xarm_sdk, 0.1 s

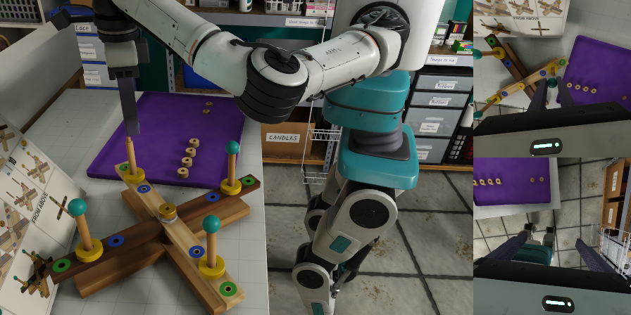R 277 -128 347, 0 0 -100, 0 -100 0, 128. L 466 449 203, 0 0 -100, 56 -83 0, 25. Base. Camera 102 991 568, 22 -79 -57, -95 -29 3
right.set_servo_cartesian([277.1, -127.9, 347.3, -179.9, 0.0, 0.0])
right.set_gripper_position(850)
left.set_servo_cartesian([466.0, 448.7, 202.8, 179.9, 0.2, 33.7])
left.set_gripper_position(168)
base.move(0.0, 0.0, 0.0)

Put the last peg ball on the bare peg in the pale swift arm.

right.set_servo_cartesian([277.6, -128.0, 347.0, -179.9, 0.0, 0.0])
left.set_servo_cartesian([475.2, 450.3, 195.8, 180.0, 0.1, 33.8])
left.set_gripper_position(0)
base.move(-0.1, 0.0, 0.0)
